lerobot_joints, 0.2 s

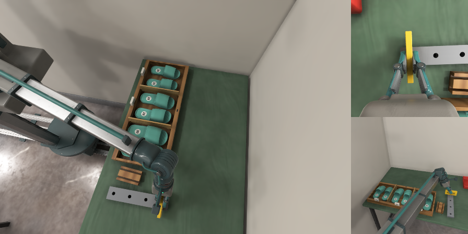R joints 17 88 213 215 -30 -80 76, 902 -372 55, 0 -52 -86, -100 -1 0, 11. Torso joints 588. Base. Camera 952 -341 810, -8 41 -91, 98 19 0
{"j1.pos": 16.6, "j2.pos": 88.2, "j3.pos": 213.0, "j4.pos": 215.1, "j5.pos": -30.1, "j6.pos": -79.7, "j7.pos": 76.0, "grip.pos": 11, "t1.pos": 588.0, "forward.pos": 0.0, "left.pos": 0.0, "turn_left.pos": 0.0}

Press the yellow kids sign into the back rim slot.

{"j1.pos": 15.6, "j2.pos": 91.5, "j3.pos": 210.6, "j4.pos": 212.7, "j5.pos": -30.0, "j6.pos": -83.1, "j7.pos": 75.2, "grip.pos": 0, "t1.pos": 588.1, "forward.pos": -0.1, "left.pos": 0.0, "turn_left.pos": 0.0}
